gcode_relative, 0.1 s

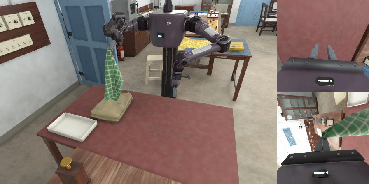R 604 -235 587, 88 0 -47, -47 -1 -88, 2. L 470 173 212, 31 0 -95, 95 0 31, 30. Base. Camera 1503 364 932, -75 -36 -55, -39 92 -7

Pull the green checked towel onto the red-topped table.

T1 G91 G1 X-0.2 Y-0.6 Z0.0 A0.0 B0.0 C0.0 S0.1
T2 G91 G1 X-0.1 Y-0.4 Z0.1
